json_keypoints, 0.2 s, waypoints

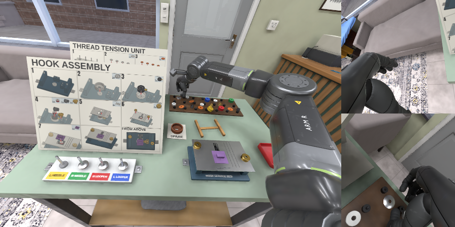R 661 -415 34, 0 0 -100, 98 -20 0, 21, tips 16 22 106, 17 72 108, 6 43 74, -9 40 66, -21 39 60. L 419 369 311, 0 0 -100, -100 0 0, 96, tips 15 12 123, 21 -106 124, 4 -106 125, -13 -107 122, -28 -104 102. Base. Head -29 32. Camera 154 -43 415, 64 -41 -64, -48 -88 8
{"right": {"points": [661.1, -415.7, 154.4, 640.8, -411.3, 34.4, 680.6, -419.5, 34.3], "thumb": [16.4, 21.9, 106.4], "index": [16.6, 71.6, 107.8], "middle": [6.3, 43.4, 74.1], "ring": [-9.5, 40.0, 66.0], "little": [-21.0, 39.5, 59.7]}, "left": {"points": [419.7, 369.4, 431.5, 361.3, 369.3, 311.7, 477.3, 369.5, 311.3], "thumb": [15.1, 12.0, 123.1], "index": [21.1, -105.7, 124.2], "middle": [4.0, -106.2, 125.3], "ring": [-12.5, -106.9, 121.5], "little": [-28.1, -104.4, 102.2]}, "base": [0.0, 0.0, 0.000], "head": [-0.505, 0.560]}

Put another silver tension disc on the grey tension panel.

{"right": {"points": [662.7, -413.8, 150.6, 643.6, -409.5, 30.5, 683.1, -417.8, 30.7], "index": [16.3, 71.6, 107.7], "middle": [6.3, 43.5, 74.4], "little": [-20.8, 39.5, 59.8]}, "left": {"points": [418.9, 369.2, 432.3, 360.6, 369.1, 312.4, 476.6, 369.2, 312.2]}, "head": [-0.504, 0.560]}
